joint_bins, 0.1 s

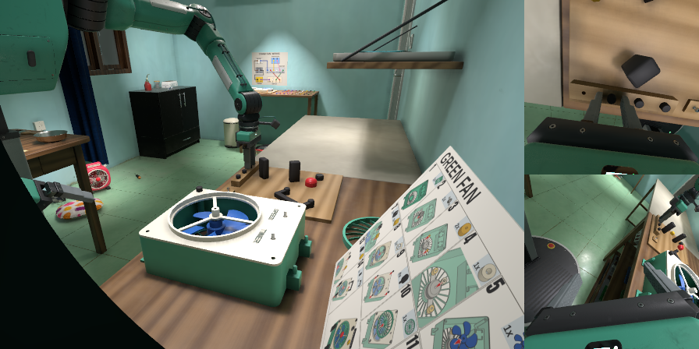R joints -20 6 -17 126 -126 91 -121, 268 -3 863, -13 81 -57, 60 52 61, 110. L joints 61 89 -105 105 75 -47 32, 352 567 808, 0 -1 -100, 17 -99 1, 32. Torso joints 729. Base. Camera 864 -255 1153, -46 81 -37, 87 49 -1

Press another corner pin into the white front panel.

128 128 128 128 128 128 128 255 128 128 128 128 128 128 128 75 128 128 128 128
